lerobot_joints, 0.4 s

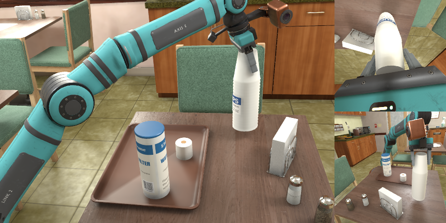R joints 11 40 36 -6 86 19, 1050 -208 1019, 27 -16 -95, 50 86 0, 69. Camera 218 -871 1438, 51 71 -49, 78 -62 -8
{"j1.pos": 10.5, "j2.pos": 40.0, "j3.pos": 36.5, "j4.pos": -6.1, "j5.pos": 86.0, "j6.pos": 19.1, "grip.pos": 63}

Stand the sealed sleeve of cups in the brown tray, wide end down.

{"j1.pos": 7.1, "j2.pos": 31.9, "j3.pos": 50.2, "j4.pos": -7.2, "j5.pos": 80.7, "j6.pos": 23.1, "grip.pos": 61}
